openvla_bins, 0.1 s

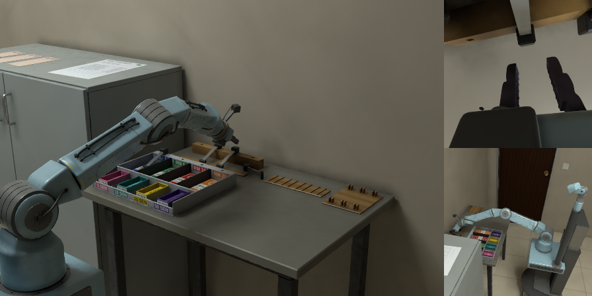R 42 -25 2039, 51 35 78, -78 -20 60, 34. Base. Camera 724, -1 -95 -32

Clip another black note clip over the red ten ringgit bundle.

129 130 130 128 128 128 119 128 128 128
